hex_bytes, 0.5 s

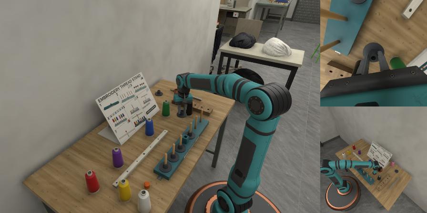R 146 793 1099, 0 100 1, -98 0 -21, 26. Base. Camera 883, 0 57 82, 100 -1 0

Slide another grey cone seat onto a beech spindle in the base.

BB560E4B4800800800FF4800800800
